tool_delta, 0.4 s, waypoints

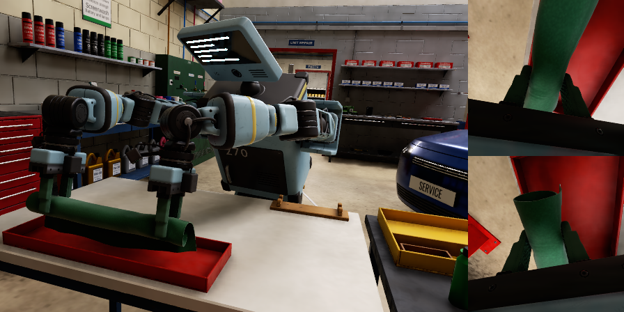R -380 263 671, -6 98 -20, 26 21 94, 40. L -115 265 590, -7 98 -19, 26 20 94, 41. Base. Camera 354, 1 19 98, 100 -6 0

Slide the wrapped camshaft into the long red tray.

R499503508500500499490 L501502507501500499490 B500500500
